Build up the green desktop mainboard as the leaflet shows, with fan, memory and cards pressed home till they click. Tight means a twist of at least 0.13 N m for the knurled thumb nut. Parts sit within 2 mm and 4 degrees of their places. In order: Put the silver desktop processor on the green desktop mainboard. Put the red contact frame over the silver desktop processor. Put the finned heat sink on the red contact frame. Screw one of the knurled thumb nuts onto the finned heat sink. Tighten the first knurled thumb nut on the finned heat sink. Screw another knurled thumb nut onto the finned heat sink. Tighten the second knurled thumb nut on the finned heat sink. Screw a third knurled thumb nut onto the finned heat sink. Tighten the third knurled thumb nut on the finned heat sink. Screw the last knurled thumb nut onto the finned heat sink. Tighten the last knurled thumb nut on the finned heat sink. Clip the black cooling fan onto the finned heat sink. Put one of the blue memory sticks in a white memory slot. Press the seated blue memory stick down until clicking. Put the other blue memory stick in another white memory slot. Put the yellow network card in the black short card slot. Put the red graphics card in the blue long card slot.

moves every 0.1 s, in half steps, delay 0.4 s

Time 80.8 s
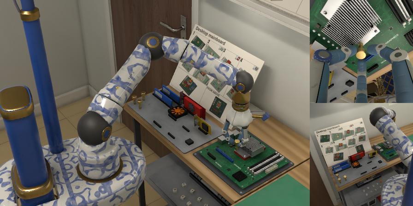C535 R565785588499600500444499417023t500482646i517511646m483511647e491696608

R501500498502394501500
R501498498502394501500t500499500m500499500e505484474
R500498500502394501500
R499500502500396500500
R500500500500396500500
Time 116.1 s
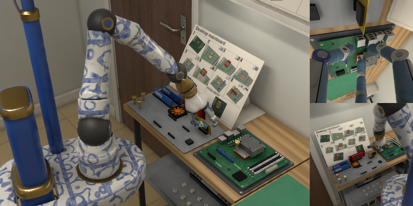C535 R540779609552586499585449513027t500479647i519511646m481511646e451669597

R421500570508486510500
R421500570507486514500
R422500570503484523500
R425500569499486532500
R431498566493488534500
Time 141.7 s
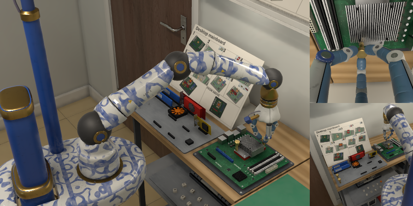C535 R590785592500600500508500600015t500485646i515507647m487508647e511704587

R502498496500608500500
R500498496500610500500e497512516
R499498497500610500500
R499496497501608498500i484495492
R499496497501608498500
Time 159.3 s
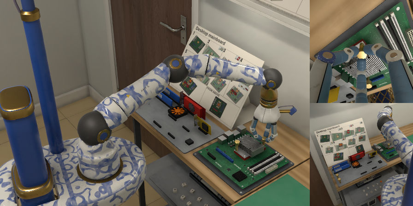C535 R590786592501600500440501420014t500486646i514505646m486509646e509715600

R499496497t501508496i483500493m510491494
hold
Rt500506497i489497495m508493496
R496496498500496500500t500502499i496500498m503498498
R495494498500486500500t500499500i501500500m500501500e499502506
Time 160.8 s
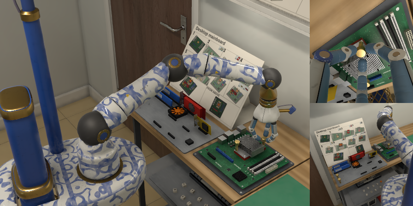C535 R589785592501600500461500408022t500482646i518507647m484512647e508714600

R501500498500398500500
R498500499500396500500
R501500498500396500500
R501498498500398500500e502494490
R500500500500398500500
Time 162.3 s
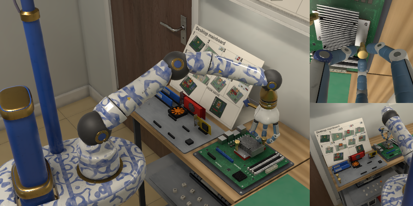C535 R589786591500600500597500524023t500482646i518509647m484511647e509707592

R499500502500504500500t500505500i499501499m504497500
R500500500t500504498i494497497m505497498
R500500500500502500500t500511494i485492492m513492492
R500500500500506500500t500514492i480489489m518489488
R500500500500522500500m517490489
R500500500500540500500
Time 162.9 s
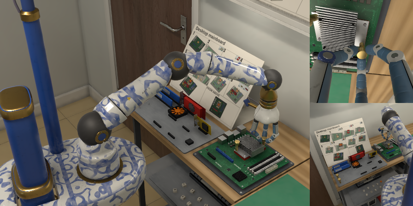C535 R590786592500600500597500522017t500485647i515509647m486508648e509708592

R500498500500548500500
R500498500500548500500i481492489m515489490
R500498500500548500500t500514492i479492488m516488489
R500498500500548500500t500516491i476491486m517486487e499510513
R500498500500548500500t500518490i474490484m520485485
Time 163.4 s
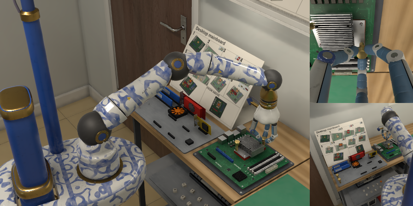C535 R590786592500600500600500501014t500486646i515506647m489509646e509708593

R500498500500548500500t500519490i473490484m520484485
R500498500500548500500
R500498500498546499500
R500498500498536499500
R502498501500524500500
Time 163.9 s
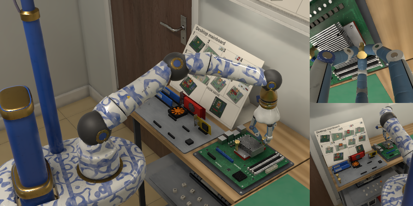C535 R589786592500600500591500458014t500486646i515506646m489509646e509710595

R502498501500518500500
R500498500500516500500i473491484m519483485
R500498500500516500500
R500498500500516500500
R500498500501516498500
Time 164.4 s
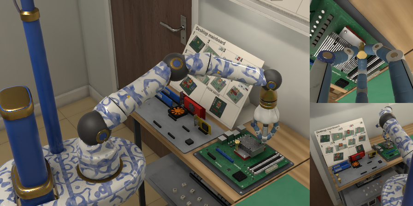C535 R589786592500600500572500430014t500486646i515506646m489509646e509711596

R500498500500516500500
R502498501500516500500i472492484m519482485
R503498499500518500500
R501498498500518500500
R500498500500516500500
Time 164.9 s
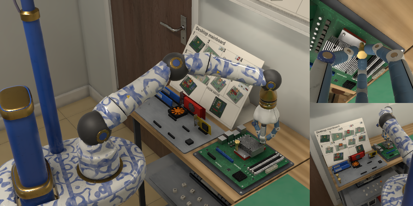C535 R589786592500600500561500421014t500486646i515506646m489509646e509711597

hold
Ri472493484m519481485
R500500500500500500500
hold
hold
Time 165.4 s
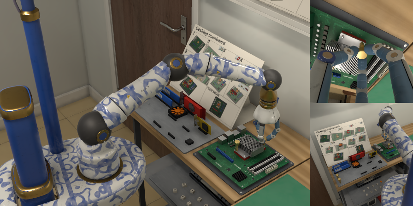C535 R589786592500600500549500413014t500486646i515506646m489508646e509711597

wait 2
Rt501516491i475494486m517484486
Rt500507497i489497496m507492496
Rt500499500i500500501m499500500
Rt500499500i501501500m499500500
Rt500499500m498501500
Rt500498499i501502499
Rt500498499i502502499m498501499
Rt500498500
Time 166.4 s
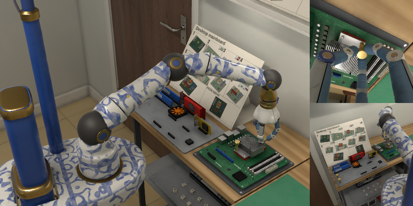C535 R589786592500600500549500413016t500485647i516506647m488509647e509711597

Ri501501500
Ri500501500m498500500
Rt500499500i499501500m498500501
Rm498499501
Ri499501500
R500498500t500498500i501502500m497500500
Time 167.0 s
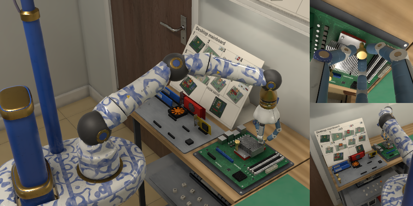C535 R589787592500600500549500413023t500481647i518509646m485510646e509711597

R490484508500498496500t500498500
R477466518498494490500m496501500
R457466533495490482500
R440478545492488474500m499500500
R434486549490486469500m501500500
R435490548491486467500
R438494545491486465500e387458541
R439496543491486465500e391466532
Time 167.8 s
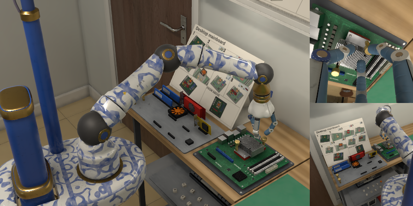C535 R585781596508600499552495415028t500478646i519511646m480511646e500703603

R442498542491484465500e399470520
R444500543494484464500
R442500542494486464500
R439500543495484467500
R438500547495482467500
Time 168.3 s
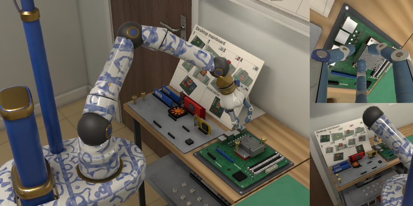C535 R569779609539592495558472424028t500478646i519511646m481511646e470689615

R434500549497480468500
R427500555499478473500
R420500561498476479500
R418500566498474490500
R418500566498474499500
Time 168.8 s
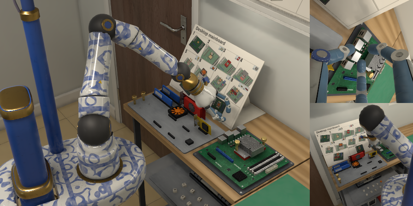C535 R553778621567574500556450434028t500478646i519511646m481511646e448681614

R420498565498474505500
R420498565496472509500
R426498563492474518500
R433498557490478526500
R439498554489480530500
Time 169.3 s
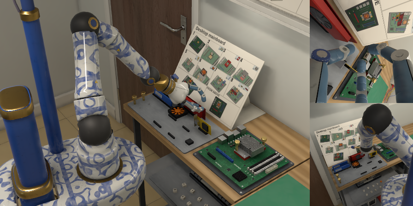C535 R532778638575564516562441448028t500478646i519511646m481511646e434677609

R445498550486482531500
R448496547485482533500
R451498546483484532500
R453498542482484531500
R451498546481484533500
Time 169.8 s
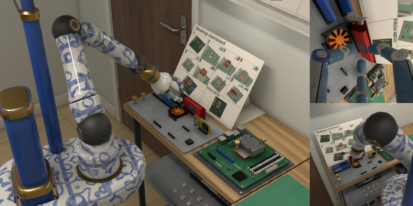C535 R511778655557578526581451469028t500478646i519511646m481511646e419679608

R450498548481486533500
R450498548480486530500
R445500550481484529500
R441500553481484527500
R448504547484488521500
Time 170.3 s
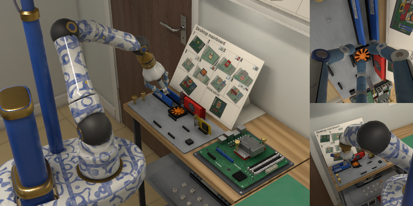C535 R496778667529594519596473489028t500478646i519511646m481511646e418684613

R459508537488492517500
R478516521493494510500
R494524508498498504500
R499520502
hold
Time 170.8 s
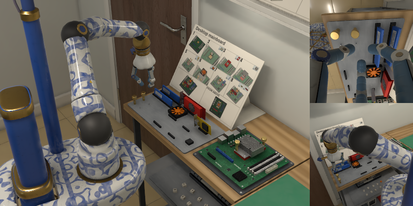C535 R480778680504600503600495505028t500478646i519511646m481511646e425691621

hold
hold
R500512496
R500526491e494508504
R499532493e494514508
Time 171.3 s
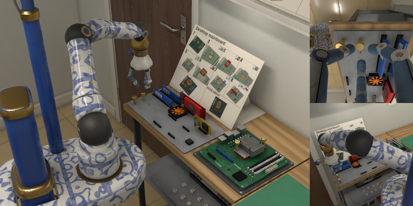C535 R476782683500600500600500508028t500478646i519511646m481511646e426694624

R499530497
R501524498
R501518498
R500510500
hold
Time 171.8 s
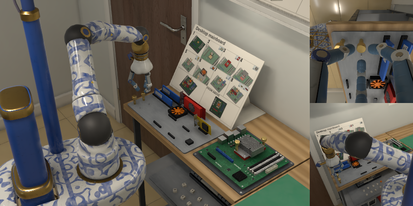C535 R476787682500600500600500508028t500478646i519511646m481511646e425696625

hold
Rt500502500i498499500m502499500
Rt500505500i496498500m504498500
Ri496498500m504498500
Rt500505500i496498500m504498500
Rt500505500i496497500m504497500
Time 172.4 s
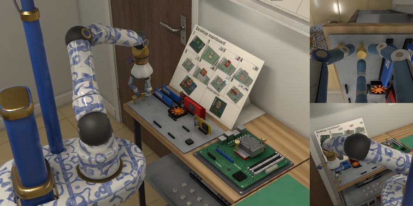C535 R476791682500600500600500508028t500478646i519511646m481511646e426697626

Rt500502500i499499500m504497500
Rt500502498i497498498m503498498
Rt500505497i493495496m507496496
Rt500508496i490494495m509495495
Rt500507497
hold
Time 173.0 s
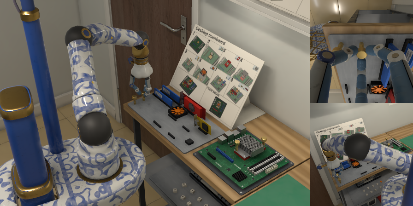C535 R476791682500600500600500508017t500484647i515509647m486509647e426697626

Rt500507497
Rm509495495
hold
Ri490495495
R500498500t500508497
R500486500t500508496m509494495
R501472498
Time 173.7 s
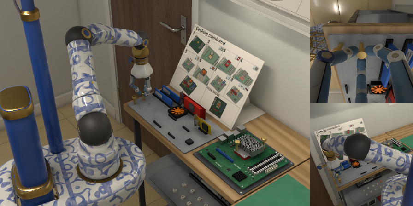C535 R476791682500600500600500508016t500485646i514508646m487508646e426697626

R505460494500496500500
R510454487500492500500
R522450475500486500500
R534450463500480500500e515466476
R550456448499476502500e522464475
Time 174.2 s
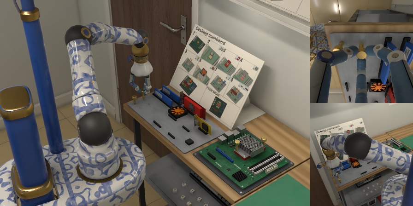C535 R476788682500600500600500508015t500485646i514508646m487508646e426696625

R557466436499472502500e530462472
R563476428500470500500e535464470
R566482426498468499500e537468471
R566486426498466499500e540472474
R568490427498464499500e542474475
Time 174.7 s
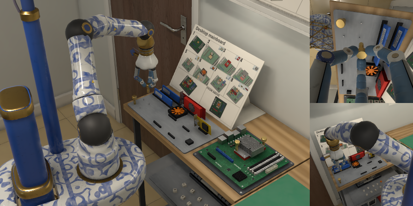C535 R484775674500600501597500523015t500485646i514508646m486508646e429687619

R566492426498464499500e544478476
R566494426500464500500e544482476
R565494428500464500500e543486478
R565494428498462499500e545488478
R565496428498462499500e545490478
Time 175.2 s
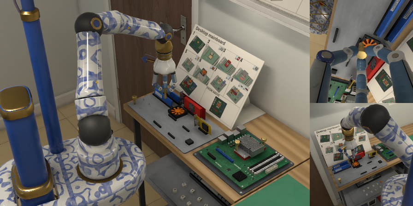C535 R502771654500600501586500552015t500485646i514508646m486508646e440677610

R564498430500464500500e544494480
R564498430500464500500e545496483
R565496428501464498500e546498481
R565498428501464498500
R567498429498462499500
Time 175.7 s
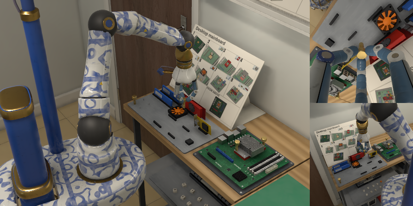C535 R520769634499600501562500578015t500485646i514508646m487508646e452673604

R568498427498462499500t500507497i490494494m510495495
R566498426501464498500
R566498426501466498500
R568500427498468499500e553518484
R568500425498468499500e556522483
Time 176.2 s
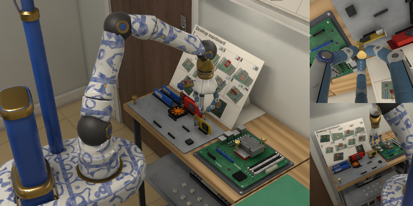C535 R538769614499600501531500595015t500485646i514508646m486508646e466673598

R567500425501468498500e556520477
R566500426501472498500
R561502433501476498500
R544518452501482498500
R526534472501490498500
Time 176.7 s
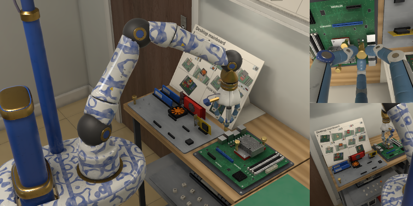C535 R557769594499600500499500600015t500485646i514508646m487508646e481677593

R511544490
R502546496
R498538499
R500530500
R500516500498500499500
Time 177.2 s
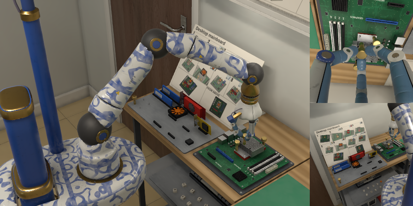C535 R570773579499600501480499598015t500485646i514508646m487508646e494683586

hold
hold
hold
R503502503
R504506506501500498500
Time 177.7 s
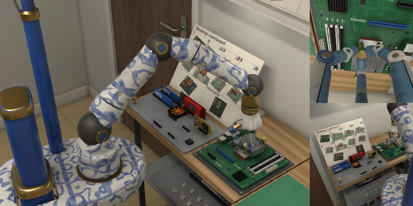C535 R571782578499600500479499598015t500485646i514508646m487508646e497686587

hold
hold
R500500500
hold
hold
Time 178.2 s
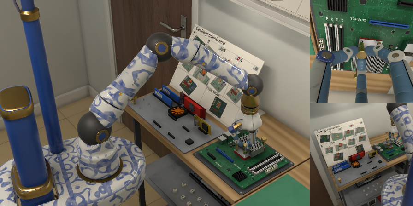C535 R571783579500600500479500598015t500485646i514508646m487508646e497687587

R500502500498502499500
R498506499
R498506499
R500506500e501508507
R500506500
R500506500
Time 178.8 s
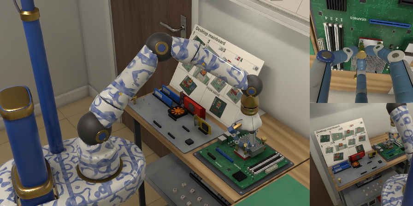C535 R571783579501600500480500598015t500485646i514508646m487508646e497687588

hold
R500504500
hold
R500502500
hold
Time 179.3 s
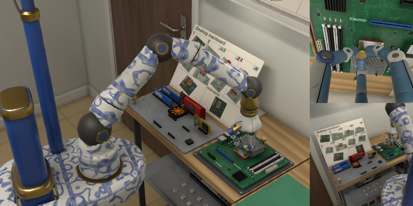C535 R571785579500600500480500598015t500485646i514508646m487508646e497688589

hold
R500500500500512500500t500508496m510494494
R500500500500528500500t500509496i489494495
R501500498500560500500m510493494
R501500498500592500500i488495495
R501500498500604500500e499518532
R501500498500606500500
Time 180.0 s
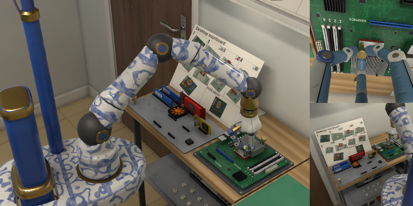C535 R571785579501600500484500599015t500485646i514508646m487508646e498688589

R501500498500608500500
R499500497501608498500e497520527
R499500497499608497500i487496494
R500498496500606500500
R500498496500606500500e500522524
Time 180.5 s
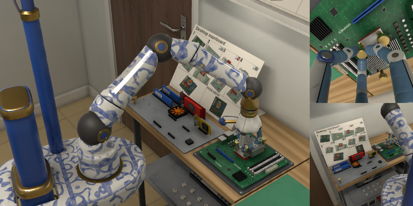C535 R571785579500600500560500580015t500485646i515507646m488509646e497692595

R500500496500608500500m508491495
R499500497501608498500
R499498497501608498500e498524523
R499498497500608500500
R499498497500606500500
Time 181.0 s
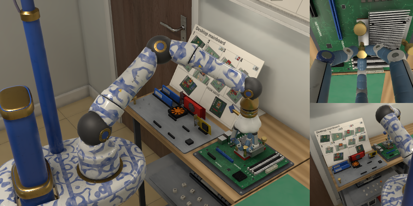C535 R571785579500600500600500491015t500485646i515507646m488508645e497697602

R499498497500608500500e500526520
R499498497500608500500
R499498497500608500500
R499498497500608500500e500526515
R499498497500606500500
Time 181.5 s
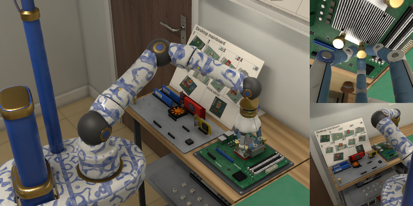C535 R570786579500600500545500411015t500484646i515507646m487507646e496703607

R498498499498606499500t501510495i488497494m509494495
R501498498500608500500e501524512
R500498500501608498500
R501498498501608498500e501526512
R500498500500600500500
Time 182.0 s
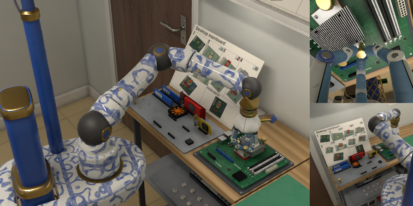C535 R570786579500600500448500415015t500484647i514507646m487507646e497710612

R500498500500562500500
hold
Rt501509495i489494494
R501498498500500500500
hold
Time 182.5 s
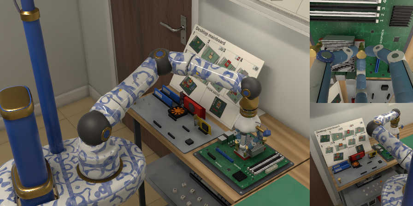C535 R571786579500600499400500498015t500485646i513508646m487507646e497717615

Rt501507497i492496496m508495496
R500496500499496502500t500502499i497498499m503498499
R501496498499486502500t500499500i501500500m499500500
R499496497500450500500t500499500i501501500
R498498499500414500500t500498500i502501500m499501500e498484495
R498500499499398502500t500498500
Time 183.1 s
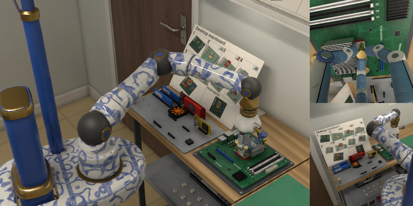C535 R571786579500600500400500507015t500485646i513508646m486507646e497717615

R500500500499394502500i501500500e500482491
R498498499502394501500
R498500499502394501500m499501500e498478490
R499500497500394500500t500499500i501500500
R500500500500396500500
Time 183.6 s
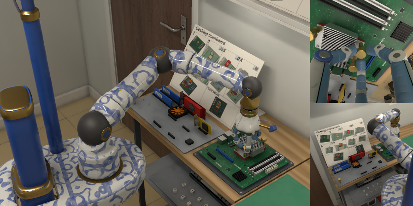C535 R571785579499600499417499445021t500482646i516510646m484509647e497714613

R500498500500396500500e499478487
R500498500500394500500
R500500500499394502500
R499500497499394502500i501501500m499501500e501480483
R501500498502394501500t500499500
